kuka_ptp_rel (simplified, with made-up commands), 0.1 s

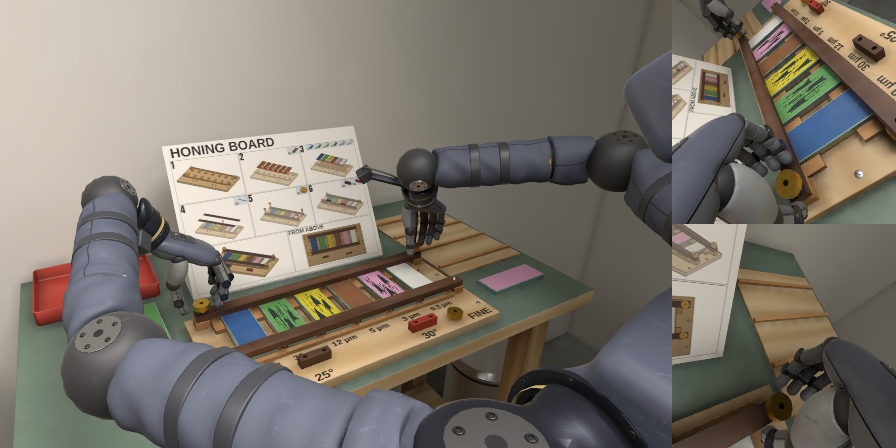R joints 104 20 -106 77 69 -91 104, 657 -144 46, 0 0 -100, 68 -73 0, 40, tips 15 19 124, 21 74 125, 4 74 125, -12 74 121, -28 77 110. L joints 86 40 -71 49 113 -92 -76, 631 298 47, -1 0 -100, -5 100 0, 40, tips 15 -20 125, 21 -74 125, 4 -74 125, -13 -75 121, -28 -77 109. Torso joints 576. Base. Camera -65 405 496, 81 -41 -41, -45 -89 1

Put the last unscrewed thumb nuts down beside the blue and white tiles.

R: PTP_REL {A1 -0.05, A2 -0.17, A3 -0.01, A4 -0.22, A5 0.01, A6 0.00, A7 -0.07}
R: GRIP(37.3)
R: SET_thumb({thumb_x 0.3, thumb_y 2.8, thumb_z 0.2})
R: SET_index({index_x -0.1, index_y -1.8, index_z 0.2})
R: SET_middle({middle_x 0.0, middle_y -2.4, middle_z 0.0})
R: SET_ring({ring_x 0.0, ring_y -1.9, ring_z 0.0})
R: SET_little({little_x 0.0, little_y -1.1, little_z 0.0})
L: PTP_REL {A1 -0.02, A2 -0.11, A3 0.00, A4 -0.35, A5 0.01, A6 -0.07, A7 -0.22}
L: GRIP(37.4)
L: SET_thumb({thumb_x 0.1, thumb_y -3.1, thumb_z 0.0})
L: SET_index({index_x -0.4, index_y 1.8, index_z 0.0})
L: SET_middle({middle_x -0.2, middle_y 2.0, middle_z 0.0})
L: SET_ring({ring_x 0.0, ring_y 2.3, ring_z 0.0})
L: SET_little({little_x 0.0, little_y 3.2, little_z 0.0})
